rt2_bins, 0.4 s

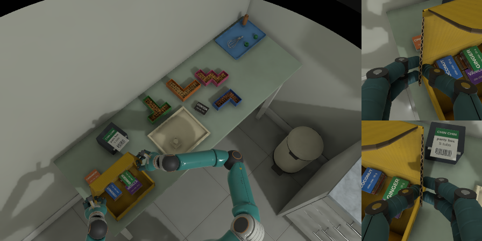R 587 -142 181, 62 26 -74, 41 -91 2, 0, tips 0 -8 145, 12 8 147, -12 6 146. L 582 119 185, 63 -24 -74, -39 -92 -3, 0, tips 0 7 145, 12 -8 146, -12 -8 146. Base. Camera 162 94 1714, 26 -31 -91, -68 -73 5

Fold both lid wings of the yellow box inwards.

0 119 139 123 135 111 85 255 128 128 128 128 127 128 128 129 129 119 117 123 122 110 170 255 128 128 128 128 128 128 128 128 128 128 128 128
